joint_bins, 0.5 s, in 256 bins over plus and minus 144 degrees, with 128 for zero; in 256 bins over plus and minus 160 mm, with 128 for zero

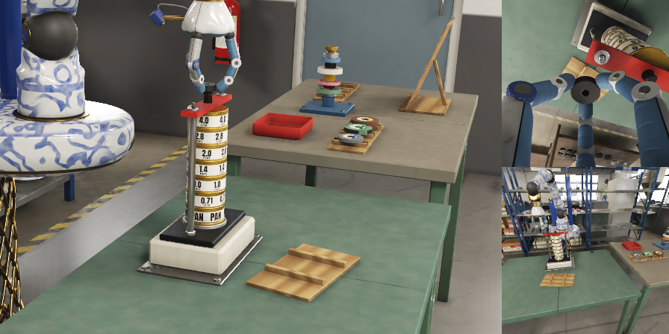R joints 55 15 20 102 -6 64 -96, 393 -264 1108, 0 0 -100, 46 89 0, 29, tips 0 -22 147, 19 11 147, -20 12 147. Torso joints 591. Base. Camera 427 -1747 1384, 3 96 -28, 100 -2 4

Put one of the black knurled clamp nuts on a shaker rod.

130 124 130 133 129 127 109 25 128 128 128 128 128 128 127 128 129 128 128 128 128
